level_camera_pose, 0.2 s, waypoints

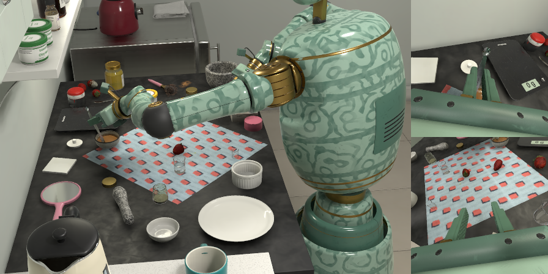R 49 911 1858, -69 56 -46, -56 0 83, 44. L -387 921 1746, -77 50 39, 46 0 89, 11. Base. Camera 1016, -2 49 87, 100 3 0
R512728714431556454444500583044 L403730687423550539546500589011 B500500500

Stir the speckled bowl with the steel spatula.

R512728714431556454445499583044 L408730687423550538545500590007
